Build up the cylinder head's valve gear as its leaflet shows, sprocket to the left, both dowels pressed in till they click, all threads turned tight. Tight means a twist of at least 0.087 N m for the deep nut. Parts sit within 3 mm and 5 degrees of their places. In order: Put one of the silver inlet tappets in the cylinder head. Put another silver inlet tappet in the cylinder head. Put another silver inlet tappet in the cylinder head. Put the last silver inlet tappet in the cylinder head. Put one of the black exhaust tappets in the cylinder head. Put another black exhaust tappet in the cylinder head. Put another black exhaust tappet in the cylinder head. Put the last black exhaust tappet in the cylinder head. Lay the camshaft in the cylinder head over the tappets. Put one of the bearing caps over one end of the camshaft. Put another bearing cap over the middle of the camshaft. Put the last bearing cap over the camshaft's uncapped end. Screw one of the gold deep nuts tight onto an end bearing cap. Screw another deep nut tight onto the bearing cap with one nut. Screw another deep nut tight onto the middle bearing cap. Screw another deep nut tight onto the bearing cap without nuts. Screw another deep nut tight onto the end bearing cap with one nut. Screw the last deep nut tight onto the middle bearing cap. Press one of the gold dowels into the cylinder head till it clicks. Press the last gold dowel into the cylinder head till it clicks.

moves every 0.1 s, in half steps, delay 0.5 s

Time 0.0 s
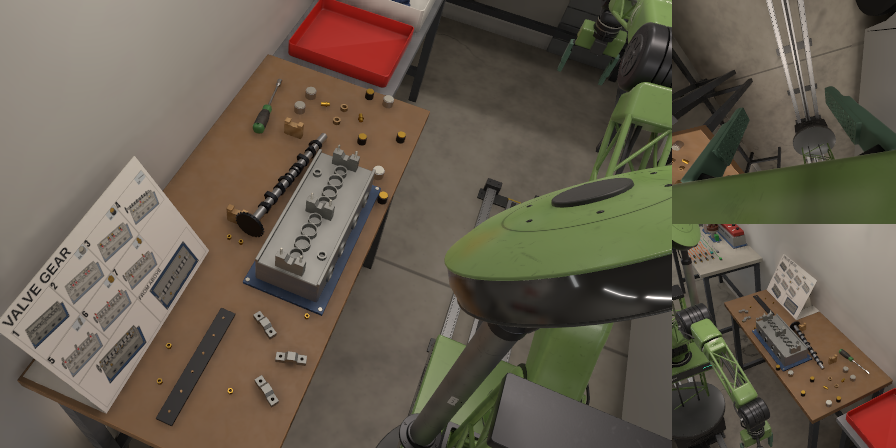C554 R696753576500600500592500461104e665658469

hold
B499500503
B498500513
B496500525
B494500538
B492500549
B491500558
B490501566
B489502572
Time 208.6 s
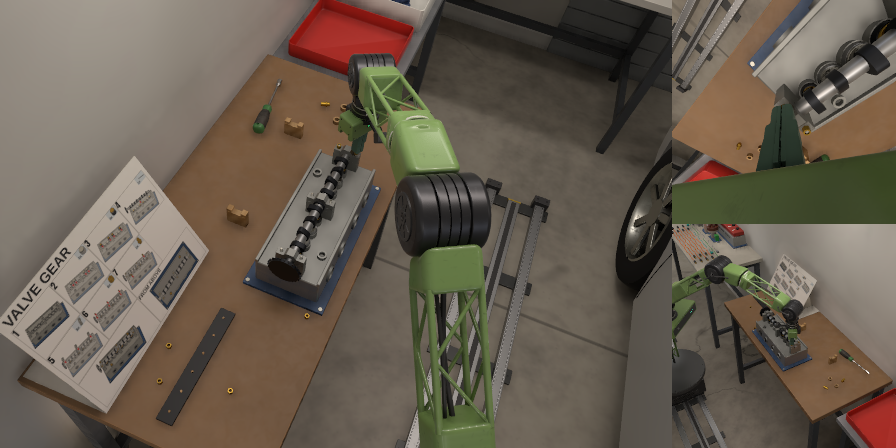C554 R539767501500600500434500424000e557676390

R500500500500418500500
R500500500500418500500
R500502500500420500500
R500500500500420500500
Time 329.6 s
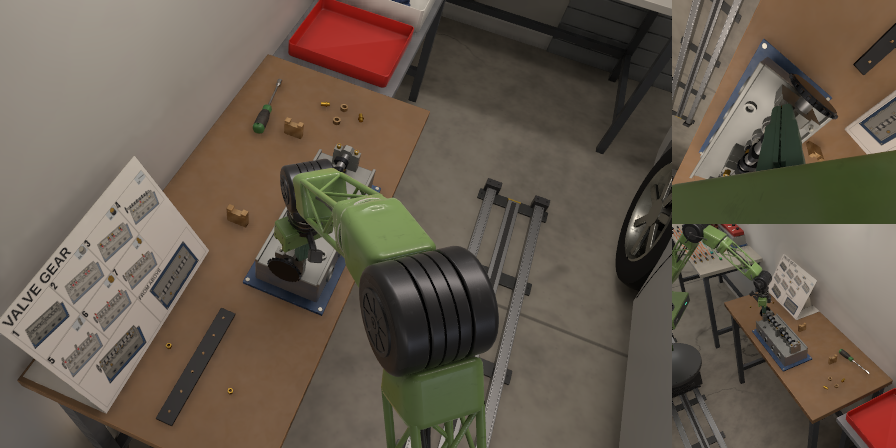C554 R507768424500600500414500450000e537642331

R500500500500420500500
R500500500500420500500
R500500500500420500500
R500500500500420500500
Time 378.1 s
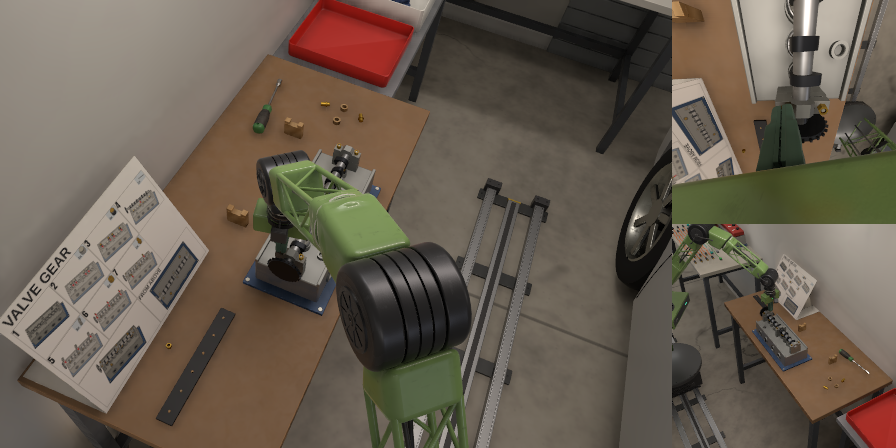C554 R497768428500600500595500468000e531646334

R500512503500584500500
R502512501500584500500
R502512501500584500500
R502512501500584500500
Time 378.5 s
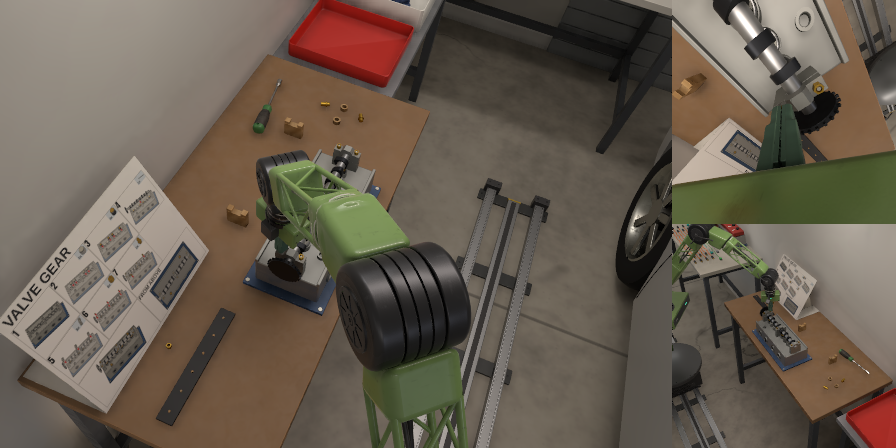C554 R497768428500600500559500419000e531646334

R502512501500584500500
R500512500500584500500
R500512500498584499500
R500512500498584499500
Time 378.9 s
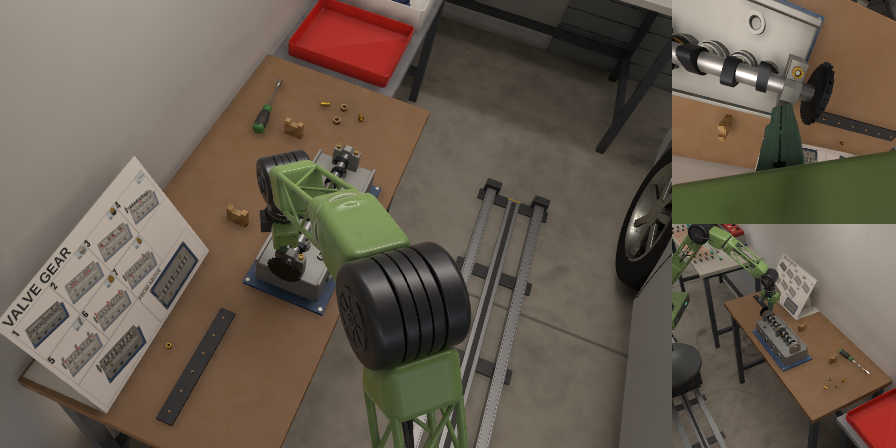C554 R497768428500600500501500400000e531646334

R502512501500568500500
R500512500500536500500
hold
R500512500
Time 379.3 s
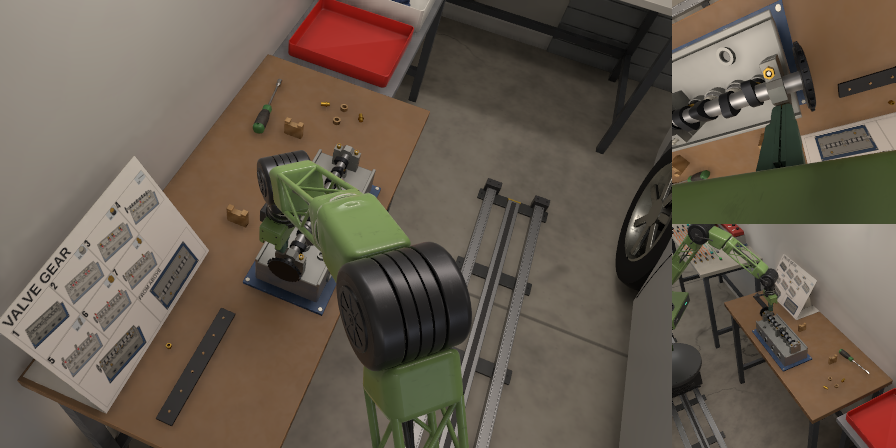C554 R497768428500600500443500418000e531646335

R500512500500502500500
hold
hold
R500500500498500499511
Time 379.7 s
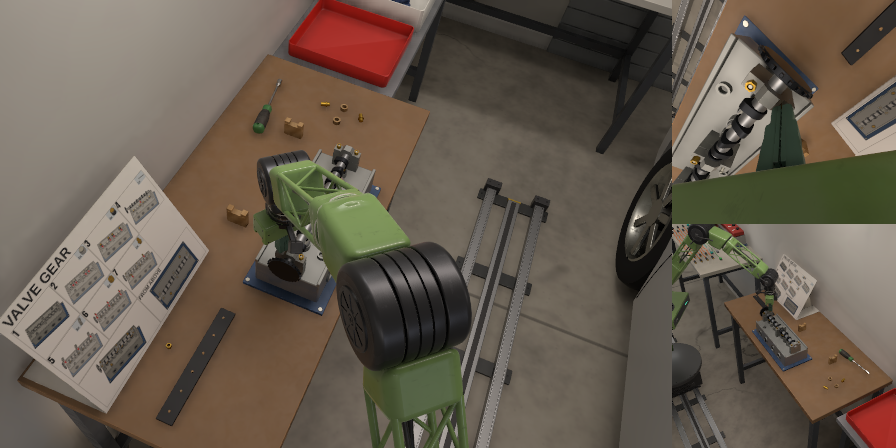C554 R497768428500600500416500446000e531646335

R500490500498496499500
R500490500500466500500
R500494500502434501500
R500500500500420500500
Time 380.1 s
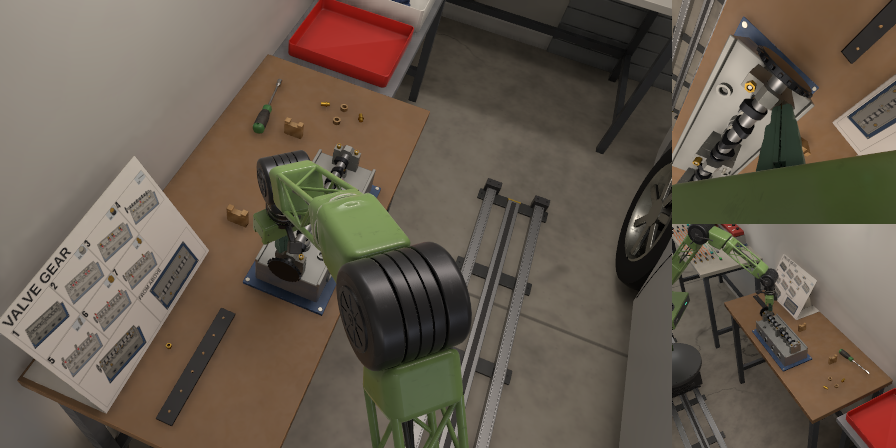C554 R497768428500600500416500446000e531646334

R500500500500418500500
R500500500500418500500
R500500500500418500500
R500500500500418500500
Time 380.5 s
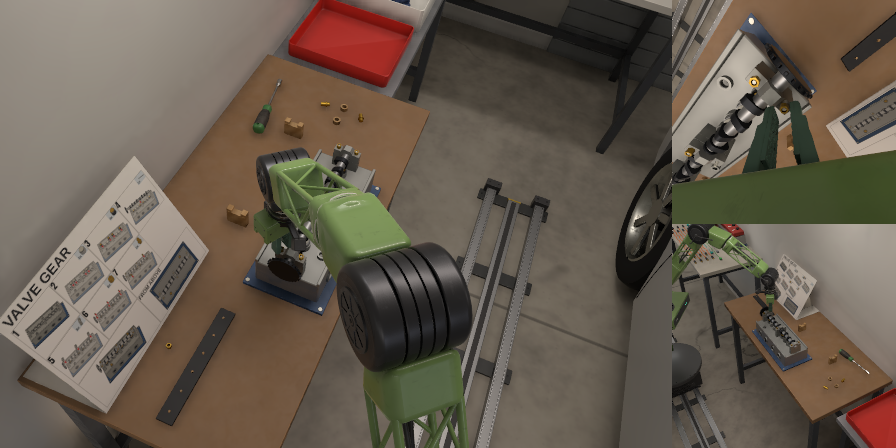C554 R497767428500600500438500422017e531646334

R500500500500418500500
R500500500500418500500
R500500500500418500500
R500500500500418500500
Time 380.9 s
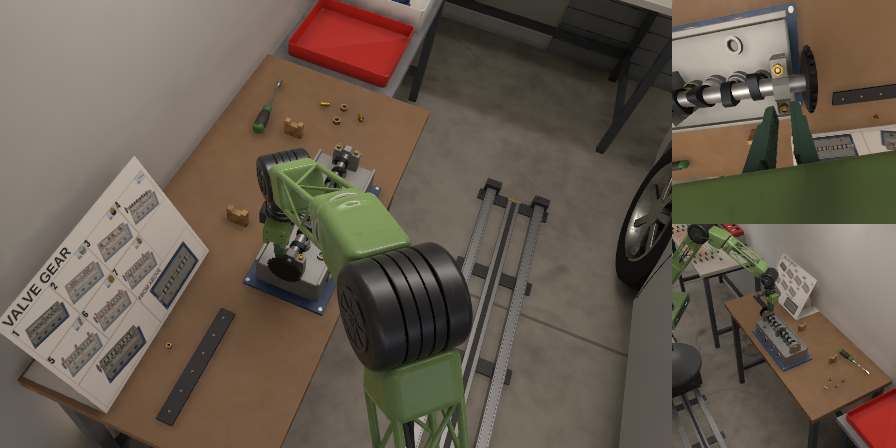C554 R497766428500600500487500401017e531645334

R500500500500418500500
R500500500500418500500
R500500500500418500500
R500500500500418500500
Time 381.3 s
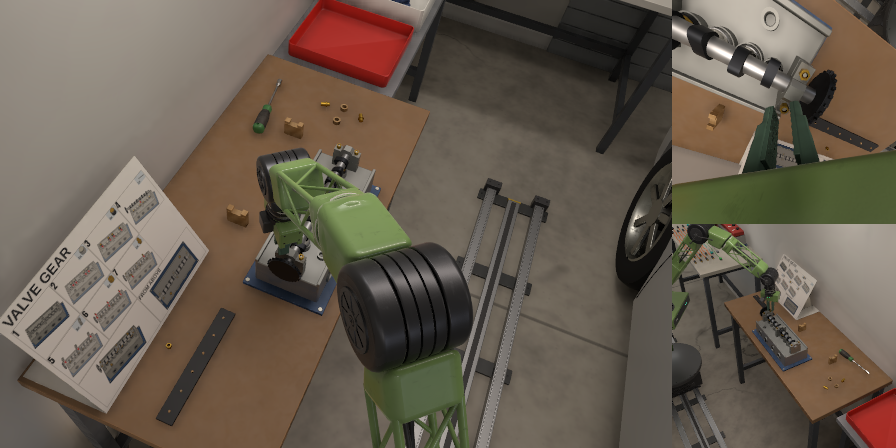C554 R497766428500600500548500412017e531645334

R500500500500418500500
R500502500498418499500
R500500500500418500500
R500500500500418500500
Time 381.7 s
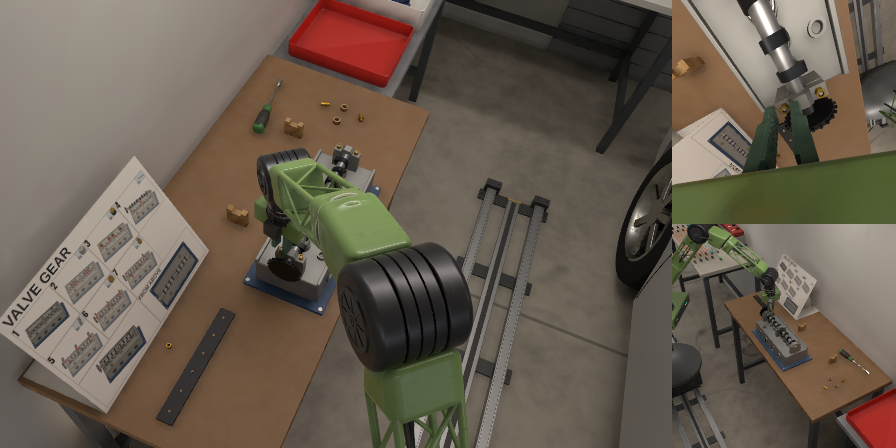C554 R497766428500600500590500456017e531645334

R500500500500418500500
R499502502500418500500
R500500500500418500500
R500498500500418500500
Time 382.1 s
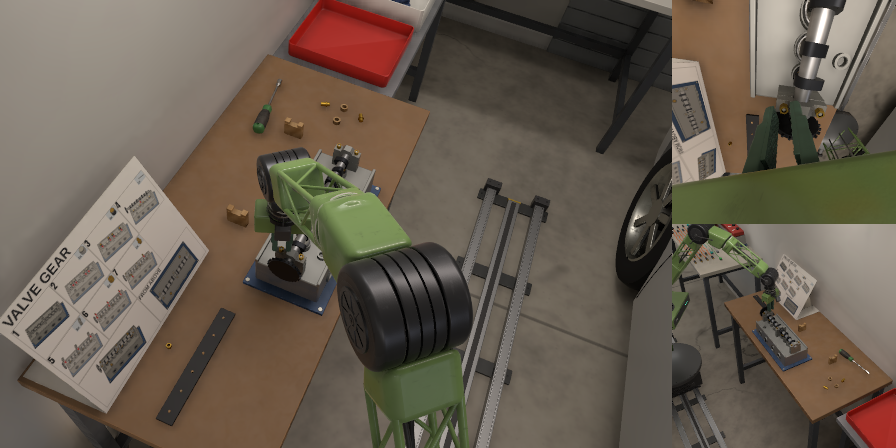C554 R497767428500600500599500517017e531646334

R500500500500418500500
R500502500500418500500
R500500500500418500500
R500500500500418500500
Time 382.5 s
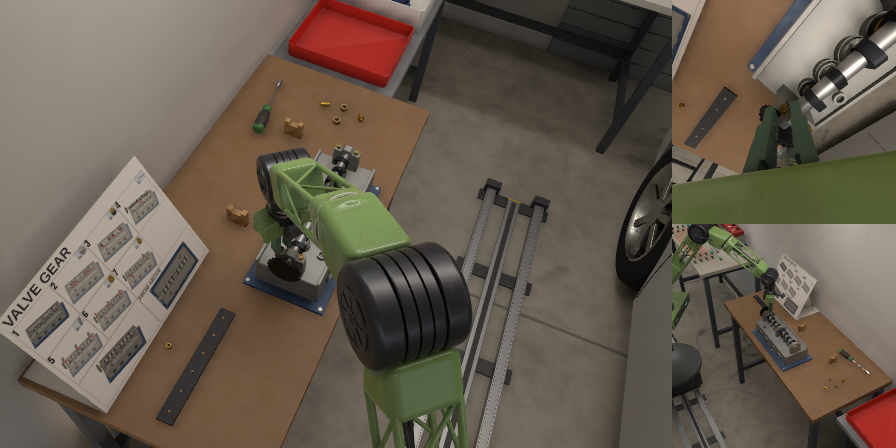C554 R497766428500600500570500571017e531646334

R500500500500418500500
R500500500500434500500
R500500500500466500500
hold
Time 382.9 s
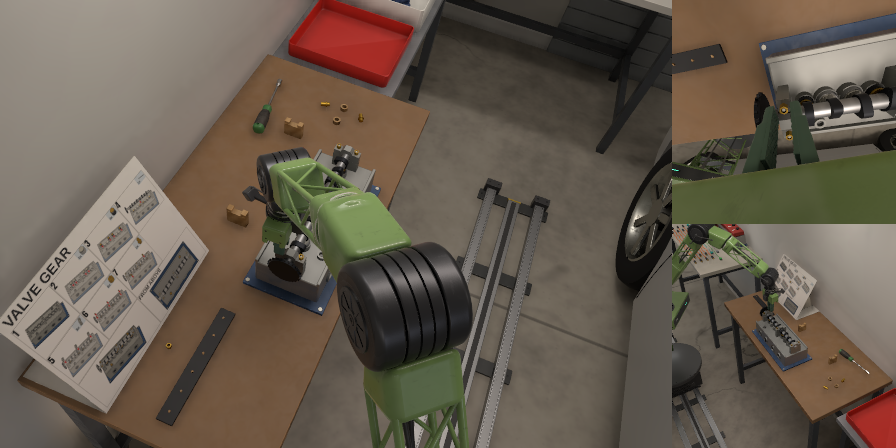C554 R497766428500600500516500599017e531646334

hold
R500500500500500500500
R501502498500494500483
R501502498500466500500
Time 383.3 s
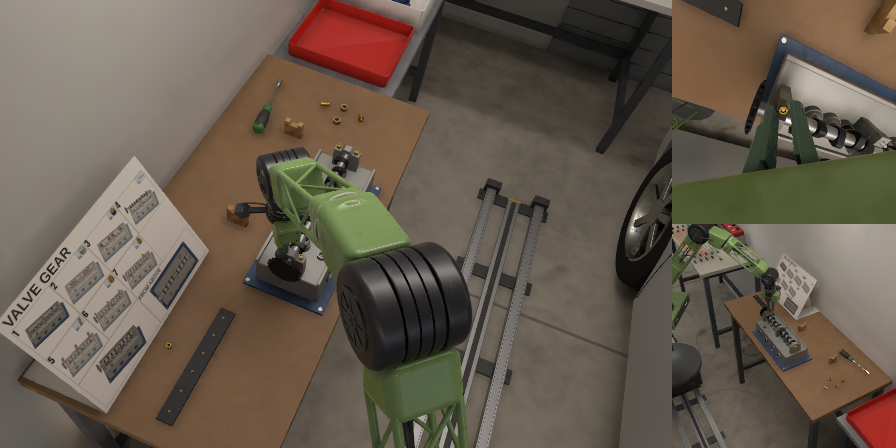C554 R497766428500600500470500595017e531646334

R500500500500436500500
R500500500500424500500
R500502500500422500500
R500502500500422500500
R500506500500446500500
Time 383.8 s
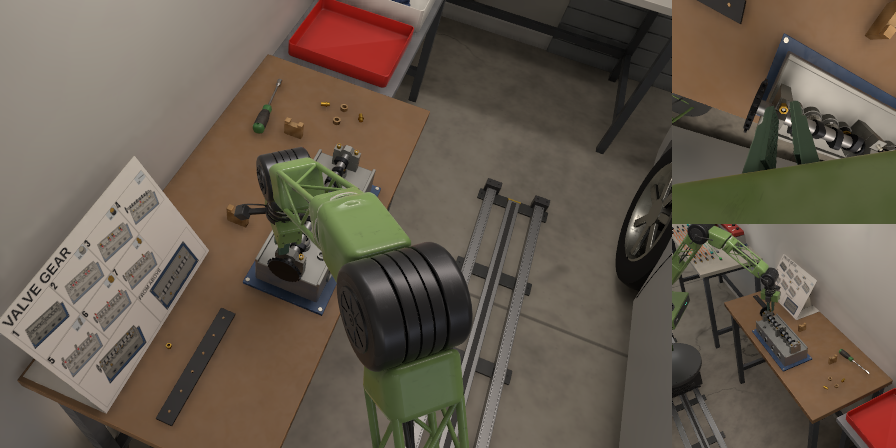C554 R497767428500600500465500594013e531646334

R500512500
R500512500500524500500
R500508500500562500500
R500508500500580500500
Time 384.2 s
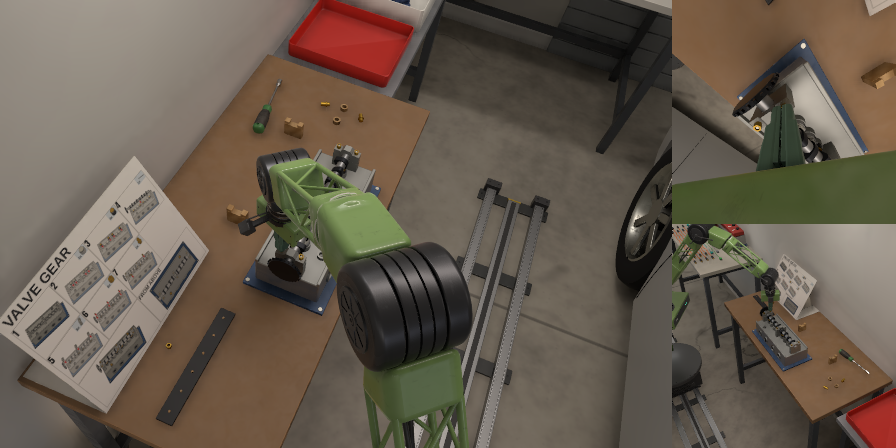C554 R497767428500600500420500560000e531646334

R500508500500584500500
R500510500500584500500
R500510500500584500500
R500510500500584500500
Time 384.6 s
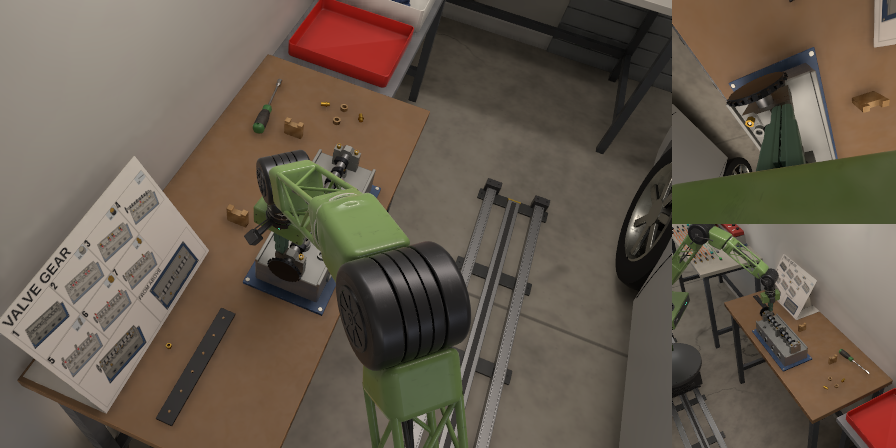C554 R497768428500600500419500558000e531646335

R500510500500584500500
R500512500499584502500
R500512500499584502500
R500512500498584499500
